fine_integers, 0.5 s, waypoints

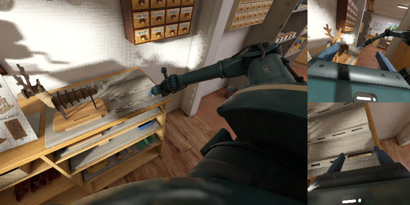R 549 -451 56, 70 -11 -71, -15 -99 0, 88. L 539 213 279, 12 -99 10, -99 -12 1, 110. Base. Head -40 44. Camera 93 -53 540, 56 -46 -69, -64 -77 0
54878,-45135,5566,28475,-2244,11714,8848,53889,21303,27899,12162,-10755,13415,11000,0,0,0,-6936,7611

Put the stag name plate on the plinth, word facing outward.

54872,-45169,5528,28414,-2434,11714,4848,53872,21379,27870,12307,-10803,13460,11000,-33,56,-7,-6932,7613
